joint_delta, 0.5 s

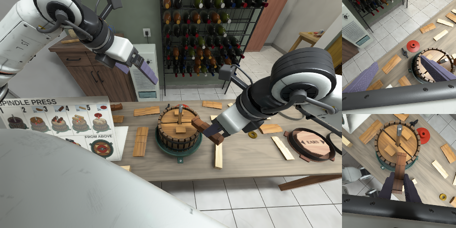R joints 76 24 -68 117 -103 94 25, 396 5 222, 16 28 -95, 89 -46 1, 28. L joints 65 73 -37 130 -102 94 45, 453 309 315, 54 -5 -84, -9 -100 0, 128. Torso joints 380. Base. Camera 140 32 565, 58 27 -76, 43 -91 0

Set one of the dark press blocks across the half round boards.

R504413459426375499702472 L500501500500501499500500
